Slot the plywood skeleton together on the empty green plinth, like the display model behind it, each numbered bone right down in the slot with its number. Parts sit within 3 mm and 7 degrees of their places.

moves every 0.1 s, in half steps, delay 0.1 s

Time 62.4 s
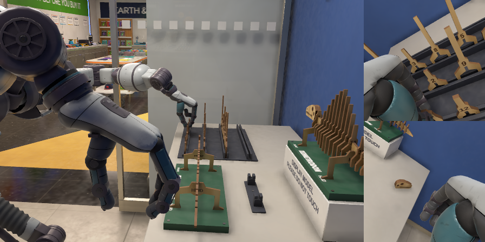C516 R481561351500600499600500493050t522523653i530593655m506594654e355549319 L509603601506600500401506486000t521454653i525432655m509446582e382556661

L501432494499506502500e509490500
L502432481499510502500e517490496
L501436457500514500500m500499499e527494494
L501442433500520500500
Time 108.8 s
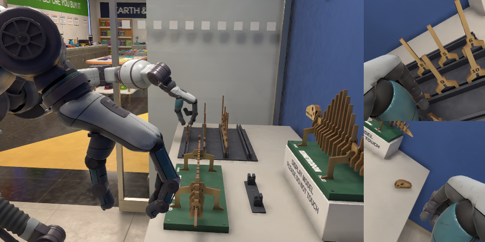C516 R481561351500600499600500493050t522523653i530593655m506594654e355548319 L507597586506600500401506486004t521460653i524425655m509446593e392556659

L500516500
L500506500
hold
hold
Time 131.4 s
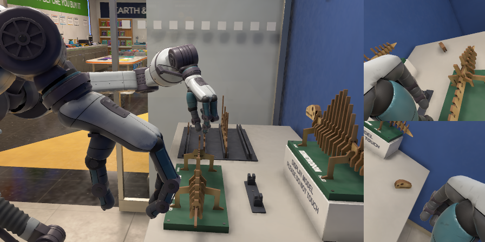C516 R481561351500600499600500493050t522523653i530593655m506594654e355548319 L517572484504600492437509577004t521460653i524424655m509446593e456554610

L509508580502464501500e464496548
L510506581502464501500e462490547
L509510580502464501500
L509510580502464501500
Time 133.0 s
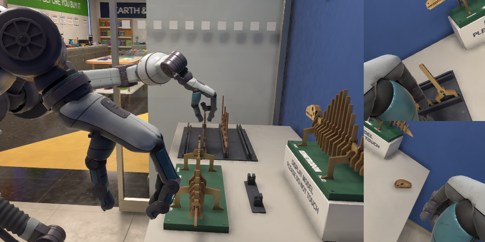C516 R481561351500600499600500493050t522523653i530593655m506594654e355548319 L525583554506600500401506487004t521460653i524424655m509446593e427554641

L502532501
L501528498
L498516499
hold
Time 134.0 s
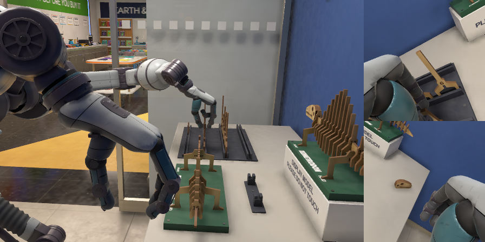C516 R481561351500600499600500493050t522523653i530593655m506594654e355548319 L525591555506600500401506486004t521460653i524424655m509446593e425557642

hold
Lt500496500i501506500
Lt500496500i501506500
Lt500496500
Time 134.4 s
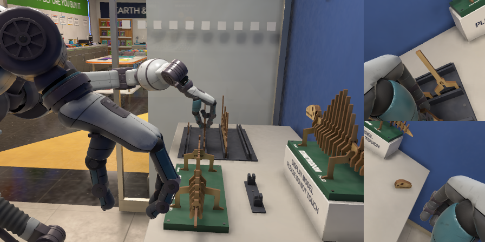C516 R481561351500600499600500493050t522523653i530593655m506594654e355548319 L525591555506600500401506486000t522455653i525430655m509446593e425557642

Lt500498499i500504498m500500499
Lt501494498i501507497m500500497
Lt501492497i501508496m500501496
L500498500i501507497m500500496
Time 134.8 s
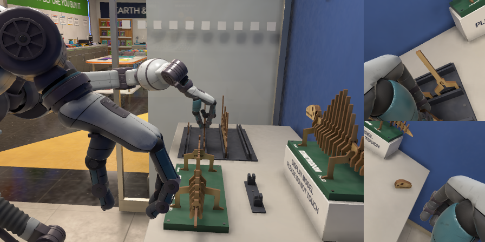C516 R481561351500600499600500493050t522523653i530593655m506594654e355548319 L525591555506600500401506486000t521455653i525433655m509446592e425557642

L500494500t501492498i501508498m500500496
L500488500m500500496
L500484500m500500496
L500476500
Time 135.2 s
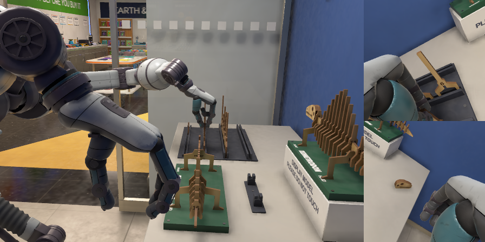C516 R481561351500600499600500493050t522523653i530593655m506594654e355548319 L525590555506600500401506486000t521454653i525432655m509446587e426557642

L500466500m500500496
L501448498500504500500
L499432493500508500500m500500496e506472496
L498420480500518500500e509470495
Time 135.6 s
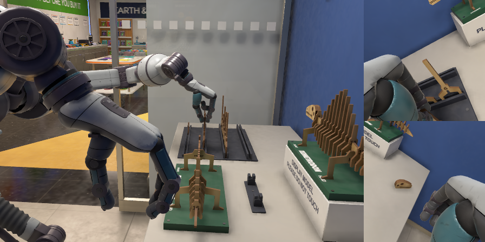C516 R481561351500600499600500493050t522523653i530593655m506594654e355548319 L525582555506600500401506487000t521454653i525433655m509446582e426554641

L497414466500528500500e516470488
L495420452500534500500m500498498e520474485
L493428442498536499500e524478480
L492442433498536499500e532482472
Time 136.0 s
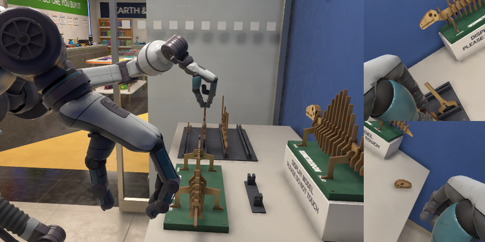C516 R481561351500600499600500493050t522523653i530593655m506594654e355549319 L525565548506600499400506506000t521454653i525433655m509445579e430548639

L492452422498536499500e535484470
L491464415499536502500e539488465
L490472413499536502500e541488461
L489478410498536499500
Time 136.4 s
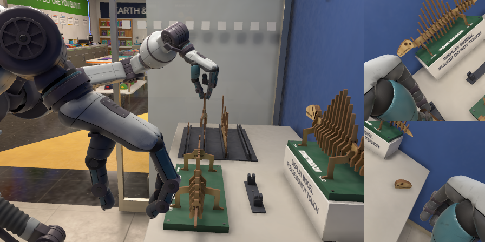C516 R481561351500600499600500493050t522523653i530593655m506594654e355548319 L523554532506600498406506532000t521454653i525433655m509444578e437544632

L489482410498538499500
L488490407498538499500
L488496407498536499500e541498452
L490498408497536501500
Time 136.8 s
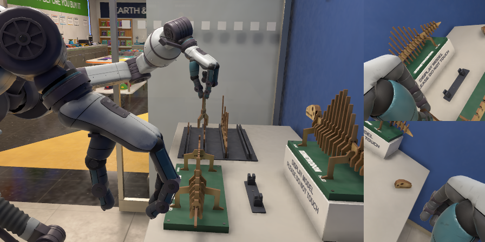C516 R481561351500600499600500493050t522523653i530593655m506594654e355549319 L520550512506600496418507557000t521454653i525433655m509444578e447544622

L490498408497536501500
L490502408500536500500
L490504408498538499500
L490506408498536499500e538506438
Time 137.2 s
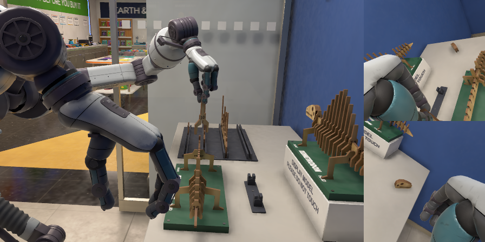C516 R481561351500600499600500493050t522523653i530593655m506594654e355548319 L518550492504600494437507577000t521454653i525433655m509444578e456544610

L490510408498536499500e538506434
L488512407498536499500e538512429
L490520408499536502500e535518424
L491528411500536500500e534520423
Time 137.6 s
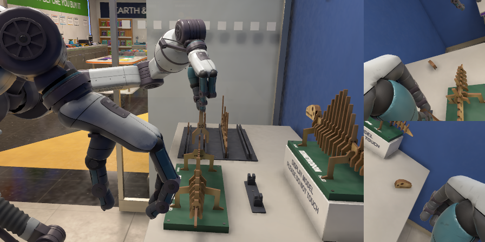C516 R481561351500600499600500493050t522523653i530593655m506594654e355549319 L516551475503600493457508590000t521454653i525433655m509444578e465546595

L489540415498536499500e527528429
L491556431498528499500e520538445
L495558452498518499500t502492497e512536464
L497560477e505536485
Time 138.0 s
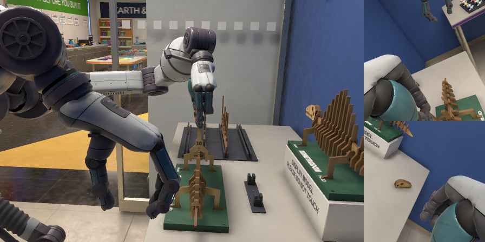C516 R481561351500600499600500493050t522523653i530593655m506594654e355548319 L513560454501600492485508598000t521454653i525433655m509444578e471551580

L500538491498502499500e500520500
L498520499e498512504
L499508502
hold
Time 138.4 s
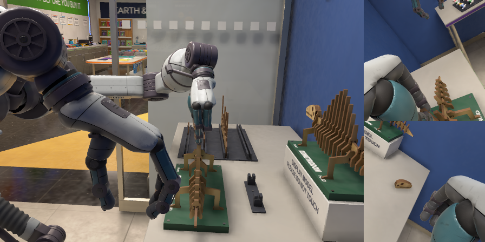C516 R481561351500600499600500493050t522523653i530593655m506594654e355549319 L513569451501600491488509599000t522454653i525433655m509444578e471557578

hold
hold
L499504502495504502500
L499506502488506501500
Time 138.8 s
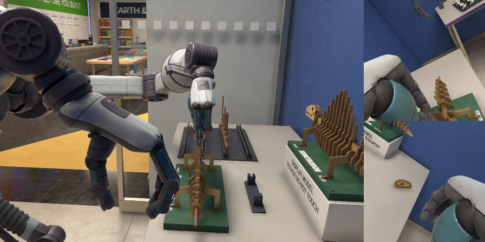C516 R481561351500600499600500493050t522523653i530593655m506594654e355548319 L513569451501600491488509599000t522454653i525433655m509444578e471557578

L501508503
L502508501
L501512498
L499516497
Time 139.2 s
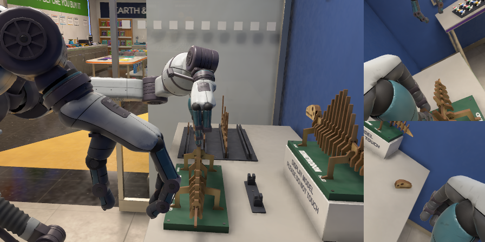C516 R481561351500600499600500493050t522523653i530593655m506594654e355548319 L513571451500599486491514599000t522454653i525433655m509444578e470561580

L498518499
L499518502
L502516501
L500514500
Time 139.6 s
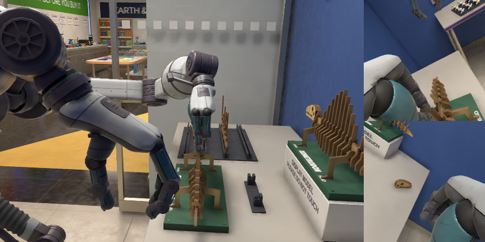C516 R481561351500600499600500493050t522523653i530593655m506594654e355548319 L513574451500599486491514599000t522454653i525433655m509444578e470563580

L500512500
L500508500
L500504500
L500502500
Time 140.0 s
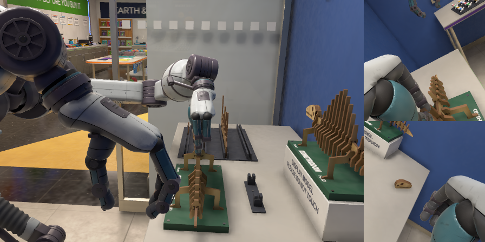C516 R481561351500600499600500493050t522523653i530593655m506594654e355548319 L513577451500599486491514599000t522454653i525433655m509444578e470565580

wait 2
Lt501494499i501506498
Lt500498499i500502499
Lt500501500i500499500
hold
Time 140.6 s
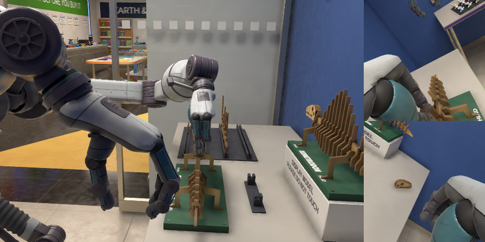C516 R481561351500600499600500493050t522523653i530593655m506594654e355548319 L513577451500599486491514599000t521455653i525432655m509444578e470565580

Lt500501500i500499500
Lt500501500i500499500
Lt500503500i499497500
Lt500505500i499493499m500501504
Lm500502508
Lm500501505
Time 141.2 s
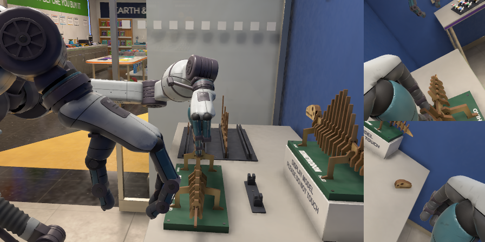C516 R481561351500600499600500493050t522523653i530593655m506594654e355548319 L513577451500599486491514599001t521458653i524429655m509444579e470565580

L500496500t500500501i500499500m500501508
L500480500t500499500m500500506
L500460504m499500506e503476499
L503452523500496500500t500499500e497470516
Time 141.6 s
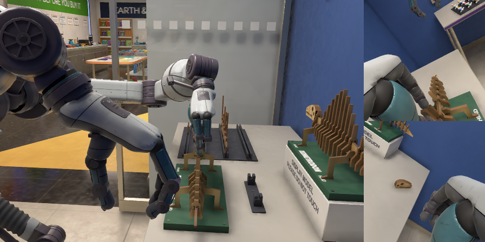C516 R481561351500600499600500493050t522523653i530593655m506594654e355548319 L513577451500599486491514599005t521461653i524424655m509446587e470564580

L506456546500490500500m500500503e490474537
L507468573499480502500m500500502e479482563
L508480591501470503500e469482580
L510488596502464501500
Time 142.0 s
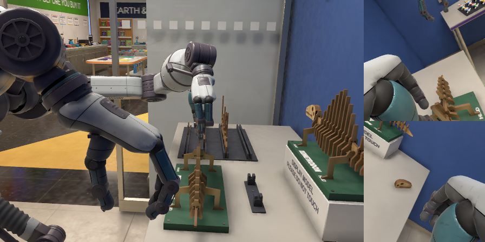C516 R481561351500600500600500493050t522523653i530593655m506594654e355549319 L514567458501599486485514598004t521460653i524425655m509446592e468559588

L510496592502464501500
L509500589501464503500
L511502590501462503500e455488574
L510504592504462502500
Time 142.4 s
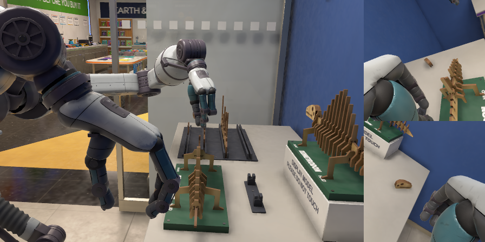C516 R481561351500600499600500493050t522523653i530593655m506594654e355549319 L516565478503599487460513591004t521460653i524425655m508446593e459557606

L508504591504462502500
L509506589502464501500
L511506590502464501500
L511508590504462502500e455490552
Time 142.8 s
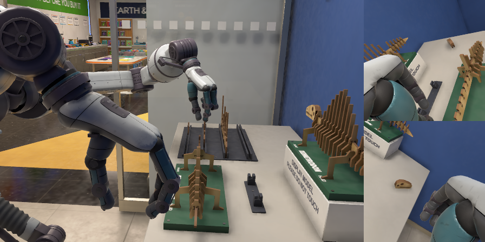C516 R481561351500600499600500493050t522523653i530593655m506594654e355548319 L518566500505599490433511574004t521460653i524425655m508446593e449555620

L509508589504462502500e454488550
L509506589502464501500e453490547
L509506589502462501500
L509510589504462502500
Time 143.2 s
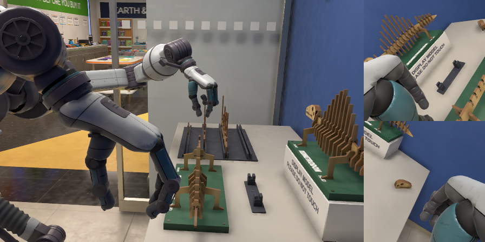C516 R481561351500600499600500493050t522523653i530593655m506594654e355548319 L521568520506600492415509553004t521460653i524425655m508446593e439554631

L511510590504464502500
L511510590502462501500
L511510590502462501500e464496528
L509510589504462502500e464492528
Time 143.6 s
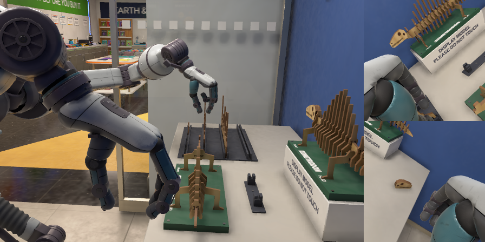C516 R481561351500600499600500493050t522523653i530593655m506594654e355548319 L523570537507600495405508530004t521460653i524425655m508446593e430554639

L511512590504464502500e468496523
L510514592504464502500e469498521
L512518593504466502500e470502519
L510522587502474501500e467504521
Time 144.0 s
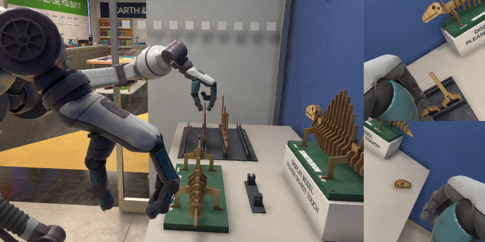C516 R481561351500600499600500493050t522523653i530593655m506594654e355549319 L525573560506600498400506499004t521460653i524425655m508446593e422553644

L509528574502484501500e467508521
L506532546e477508514
L503532519e486506507
L499532502
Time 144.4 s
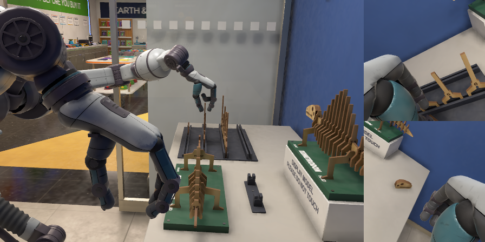C516 R481561351500600499600500493050t522523653i530593655m506594654e355549319 L527578575506600500401506486004t521460653i524425655m508446593e416554648

L499528497
L501518498
L500506500
hold
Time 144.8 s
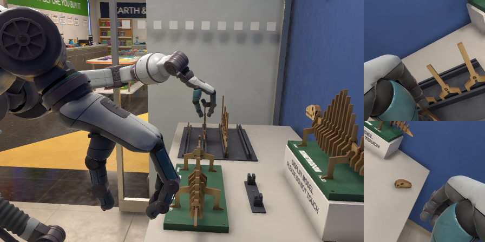C516 R481561351500600499600500493050t522523653i530593655m506594654e355548319 L527584575506600500401506486004t521460653i524425655m508446593e414556649

L500500500
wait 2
Lt500498500
Lt500495500i500504500
Lt500495500
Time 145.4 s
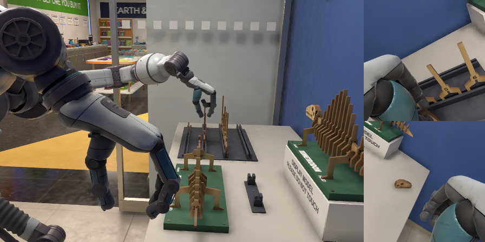C516 R481561351500600499600500493050t522523653i530593655m506594654e355548319 L527584575506600500401506486004t521459653i524425655m508446593e414556649

Lt500495500
Lt500495500i500504500
Lt500495500i500504501
Lt500499500i500501500
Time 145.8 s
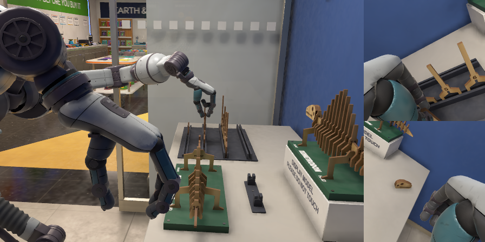C516 R481561351500600499600500493050t522523653i530593655m506594654e355548319 L527584575506600500401506486000t521454653i524429655m508446593e414556649

Lt501497498i501503498m500500499
Lt501494497i501507496m500500496
Lt501492497
Lm500500496
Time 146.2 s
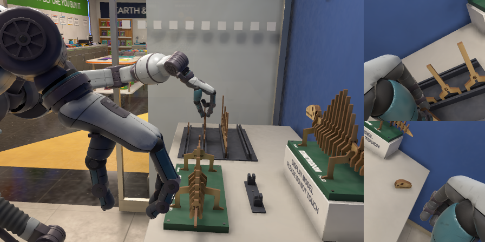C516 R481561351500600499600500493050t522523653i530593655m506594654e355548319 L527584575506600500401506486000t521452653i524430654m508446592e414556649

L500498500m500500496
L500496500m500500496
L500490500m500500496
L500482500
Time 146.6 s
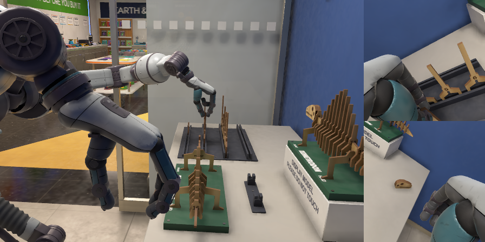C516 R481561351500600499600500493050t522523653i530593655m506594654e355548319 L527584575506600500401506486000t521452653i524430654m508446586e414556649

L500474500m500500496
L501466498
L500448496500502500500m500500496
L500432491500506500500e514478493
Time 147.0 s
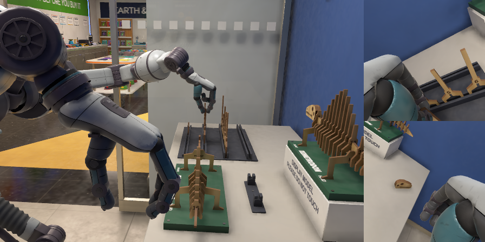C516 R481561351500600499600500493050t522523653i530593655m506594654e355548319 L527580575506600500401506486000t521452653i524430654m508445583e415555648

L499420478500516500500m500499498e517472490
L495416461500524500500
L493422442500532500500
L493438427500536500500
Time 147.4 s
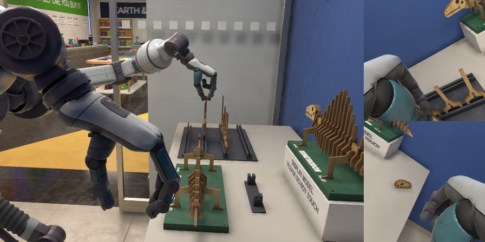C516 R481560351500600499600500493050t522523653i530593655m506594654e355548319 L526562570506600499400506497000t521452653i524430654m509445579e419550646

L491448415500536500500
L490458408498538499500e542482468
L489468401498538499500e543486466
L489474399497538501500e547490462
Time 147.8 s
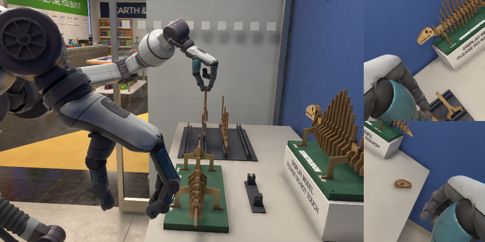C516 R481561351500600499600500493050t522523653i530593655m506594654e355548319 L524550553506600498403507524000t521452653i524430654m509445579e428546640

L489482399497538501500e549494458
L489488399498538499500e547496457
L488492397498538499500
L488494399497538501500
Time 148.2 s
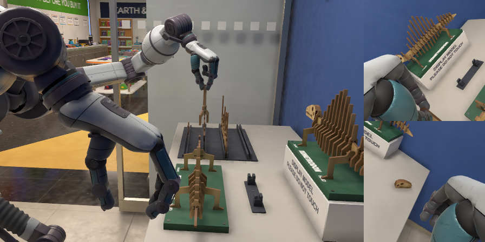C516 R481561351500600499600500493050t522523653i530593655m506594654e355549319 L522546531506600496414507551000t521452653i524430654m509445579e439545631

L488498397497536501500
L488500397498536499500e550500441
L488500397498538499500e550500437
L490500398498538499500e549504434
